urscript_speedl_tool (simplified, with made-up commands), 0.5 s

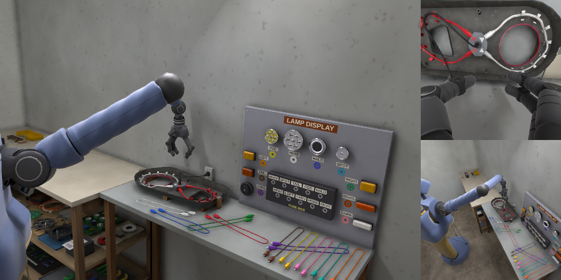R -131 640 1914, 6 99 9, -80 -1 60, 60, tips 0 -42 168, 15 41 169, -15 40 169. Base. Camera 832, 1 28 96, 100 -4 0

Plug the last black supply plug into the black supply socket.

speedl(in_tool([0.042, 0.006, -0.093, 0.00, 0.00, 0.00]), a=5)
rq_move(154)
set_thumb([0.000, 0.000, 0.000])
set_index([0.000, 0.000, 0.000])
set_middle([0.000, 0.000, 0.000])
set_base([0.000, 0.000, 0.000])
